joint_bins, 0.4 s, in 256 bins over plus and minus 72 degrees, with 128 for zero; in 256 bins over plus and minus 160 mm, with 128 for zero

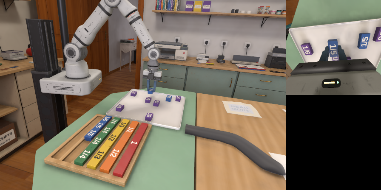R joints 6 34 111 0 35 97, 553 -55 917, 0 0 -100, 97 -23 0, 29. Torso joints 544. Base. Camera 547 -1098 1295, -4 93 -37, 100 6 6

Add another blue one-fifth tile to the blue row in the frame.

145 123 134 128 127 111 44 128 128 128 128
